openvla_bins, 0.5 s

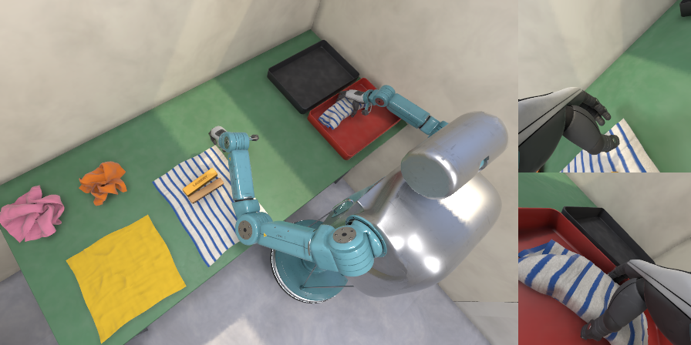R 416 -312 1414, -13 39 91, -62 -75 23, 83, tips 15 -2 125, 21 96 125, 4 96 126. L -151 -109 1162, -13 39 91, 62 75 -24, 30, tips 15 -24 124, 21 -69 125, 4 -69 125. Base. Camera 1939, 13 -39 -91

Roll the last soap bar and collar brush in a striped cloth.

132 117 99 128 128 128 221 128 128 128 128 128 128 128 128 128 128 128 128 128 128 128 81 128 128 128 128 128 128 128 128 128 128 128 128
